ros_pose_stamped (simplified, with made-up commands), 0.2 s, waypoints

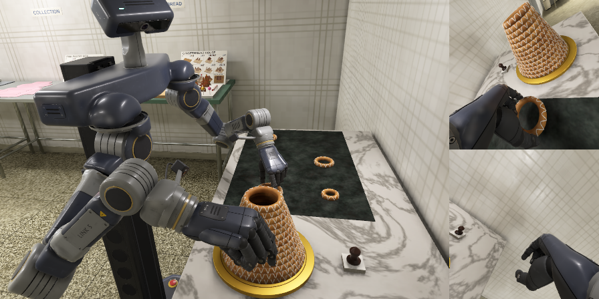R 416 -422 242, 43 0 -90, 90 0 43, 12, tips 15 28 124, 15 67 126, 7 43 74, -10 40 66, -22 39 59. L 398 74 59, -1 1 -100, -55 84 1, 55, tips 15 -1 125, 15 -99 126, 6 -43 68, -10 -41 61, -22 -40 55. Base. Camera 456 -782 617, -21 88 -43, 98 21 -5
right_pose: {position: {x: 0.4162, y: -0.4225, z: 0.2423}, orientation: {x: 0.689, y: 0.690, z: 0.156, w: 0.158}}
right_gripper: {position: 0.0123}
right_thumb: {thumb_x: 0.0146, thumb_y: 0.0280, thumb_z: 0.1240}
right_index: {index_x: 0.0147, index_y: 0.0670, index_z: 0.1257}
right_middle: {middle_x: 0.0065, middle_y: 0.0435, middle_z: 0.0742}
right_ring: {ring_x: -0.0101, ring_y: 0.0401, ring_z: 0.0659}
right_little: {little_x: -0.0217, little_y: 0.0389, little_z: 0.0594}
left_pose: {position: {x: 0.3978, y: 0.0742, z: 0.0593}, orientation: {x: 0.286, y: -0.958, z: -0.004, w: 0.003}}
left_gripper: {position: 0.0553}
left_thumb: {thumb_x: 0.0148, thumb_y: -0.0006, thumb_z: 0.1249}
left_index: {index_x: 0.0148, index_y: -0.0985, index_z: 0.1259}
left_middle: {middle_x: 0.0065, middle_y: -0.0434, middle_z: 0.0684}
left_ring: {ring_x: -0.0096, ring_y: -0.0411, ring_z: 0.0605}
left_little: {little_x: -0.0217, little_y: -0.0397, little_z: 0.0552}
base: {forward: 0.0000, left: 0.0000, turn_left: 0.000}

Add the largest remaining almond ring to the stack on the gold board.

right_pose: {position: {x: 0.4158, y: -0.4227, z: 0.2423}, orientation: {x: 0.689, y: 0.690, z: 0.156, w: 0.158}}
right_gripper: {position: 0.0122}
right_thumb: {thumb_x: 0.0148, thumb_y: 0.0284, thumb_z: 0.1241}
right_index: {index_x: 0.0145, index_y: 0.0667, index_z: 0.1256}
right_middle: {middle_x: 0.0065, middle_y: 0.0428, middle_z: 0.0734}
right_little: {little_x: -0.0211, little_y: 0.0397, little_z: 0.0586}
left_pose: {position: {x: 0.4099, y: 0.0413, z: 0.0958}, orientation: {x: 0.284, y: -0.959, z: -0.002, w: -0.001}}
left_gripper: {position: 0.0409}
left_thumb: {thumb_x: 0.0148, thumb_y: -0.0049, thumb_z: 0.1252}
left_index: {index_x: 0.0148, index_y: -0.0966, index_z: 0.1267}
left_middle: {middle_x: 0.0065, middle_y: -0.0434, middle_z: 0.0683}
left_ring: {ring_x: -0.0097, ring_y: -0.0412, ring_z: 0.0604}
left_little: {little_x: -0.0215, little_y: -0.0397, little_z: 0.0551}
base: {forward: 0.0000, left: 0.0002, turn_left: 0.000}
